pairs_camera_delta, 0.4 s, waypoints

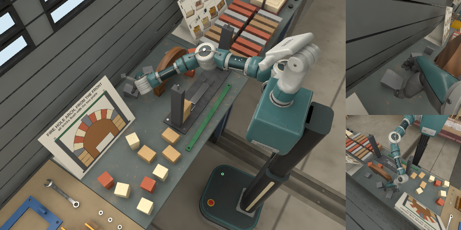R -204 -160 1578, -40 38 83, 22 -84 49, 71, tips 15 4 125, 24 89 126, 6 90 126, -10 40 66, -22 39 60. Base. Camera 1369, 1 -51 -86

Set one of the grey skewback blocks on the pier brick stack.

position x=-9 y=+29 z=+52 rotation rx=-0.6 ry=+0.0 rz=-0.1 grip=+1 thumb thumb_x=+0 thumb_y=+0 thumb_z=+0 index index_x=+0 index_y=+0 index_z=+0 ring ring_x=+0 ring_y=+0 ring_z=+0 little little_x=+0 little_y=+0 little_z=+0 | base forward=+0 left=+0 turn_left=+0.0
